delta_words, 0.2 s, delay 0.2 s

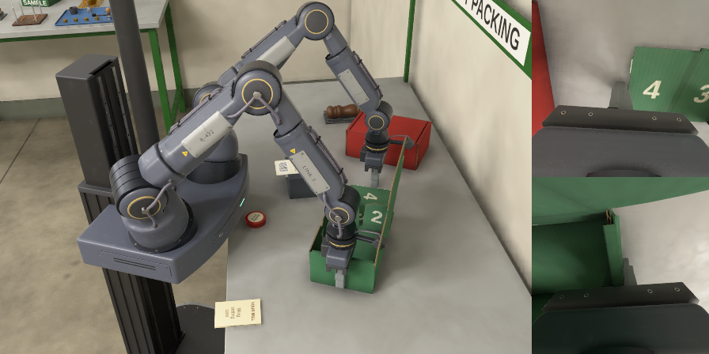R 122 965 970, 0 100 0, -33 0 -94, 9. L 265 974 1375, 0 100 1, -32 1 -95, 0. Base. Camera 986, -3 56 83, 100 6 0

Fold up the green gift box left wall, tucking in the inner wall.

R left 1 down 6 near 2 tipaway 0 close 3 L left 2 near 7 tipaway 0 open 1 B500500500
